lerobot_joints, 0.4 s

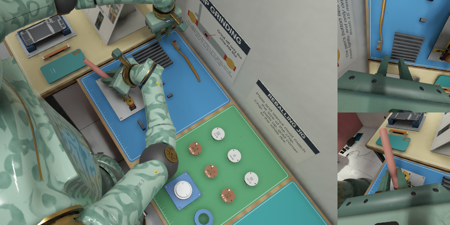R joints 52 -11 -83 55 -102 68 84, 307 226 72, -44 63 -65, 82 57 0, 19. L joints 58 29 -57 68 92 -110 -28, 547 250 102, -1 0 -100, -100 5 1, 27. Torso joints 405. Base. Camera 189 -283 990, 23 29 -93, 84 -55 3
{"right_j1.pos": 52.1, "right_j2.pos": -11.0, "right_j3.pos": -83.0, "right_j4.pos": 55.0, "right_j5.pos": -101.9, "right_j6.pos": 67.6, "right_j7.pos": 84.5, "right_grip.pos": 17, "left_j1.pos": 58.0, "left_j2.pos": 29.0, "left_j3.pos": -56.8, "left_j4.pos": 67.9, "left_j5.pos": 91.7, "left_j6.pos": -109.5, "left_j7.pos": -28.1, "left_grip.pos": 24, "t1.pos": 404.8, "forward.pos": 0.0, "left.pos": 0.0, "turn_left.pos": 0.0}

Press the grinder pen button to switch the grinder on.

{"right_j1.pos": 51.9, "right_j2.pos": -10.9, "right_j3.pos": -83.0, "right_j4.pos": 55.2, "right_j5.pos": -101.9, "right_j6.pos": 67.4, "right_j7.pos": 84.5, "right_grip.pos": 0, "left_j1.pos": 58.0, "left_j2.pos": 29.0, "left_j3.pos": -56.7, "left_j4.pos": 67.9, "left_j5.pos": 91.7, "left_j6.pos": -109.5, "left_j7.pos": -28.2, "left_grip.pos": 24, "t1.pos": 404.8, "forward.pos": 0.0, "left.pos": -0.1, "turn_left.pos": 0.0}
